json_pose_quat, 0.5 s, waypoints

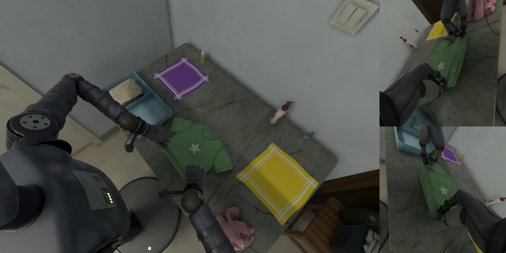R 365 -104 95, 0 0 -100, 70 72 0, 0, tips 16 39 125, 22 53 126, 6 54 127, -13 47 121, -27 49 109. L 362 108 95, -1 1 -100, -72 70 1, 0, tips 15 -48 123, 21 -58 125, 2 -51 125, -12 -49 121, -27 -50 109. Base. Camera 289 -210 876, 27 35 -90, 76 -65 -2
{"right": {"position": [0.365, -0.104, 0.095], "rotation": [0.001, -0.375, -0.927, 0.001], "gripper": 0.000, "thumb": [0.016, 0.039, 0.125], "index": [0.022, 0.053, 0.126], "middle": [0.006, 0.054, 0.127], "ring": [-0.013, 0.047, 0.121], "little": [-0.027, 0.049, 0.109]}, "left": {"position": [0.362, 0.108, 0.095], "rotation": [0.002, 0.389, -0.921, -0.004], "gripper": 0.000, "thumb": [0.015, -0.048, 0.123], "index": [0.021, -0.058, 0.125], "middle": [0.002, -0.051, 0.125], "ring": [-0.012, -0.049, 0.121], "little": [-0.027, -0.050, 0.109]}, "base": [0.000, 0.000, 0.000]}

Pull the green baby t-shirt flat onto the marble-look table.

{"right": {"position": [0.389, -0.124, 0.285], "rotation": [-0.005, -0.380, -0.925, 0.001], "thumb": [0.021, 0.083, 0.099], "index": [0.018, 0.027, 0.113], "middle": [0.005, 0.038, 0.118], "ring": [-0.012, 0.048, 0.122]}, "left": {"position": [0.388, 0.088, 0.284], "rotation": [-0.002, 0.385, -0.923, -0.002], "thumb": [0.021, -0.083, 0.099], "index": [0.020, -0.035, 0.115], "middle": [0.005, -0.039, 0.119]}}
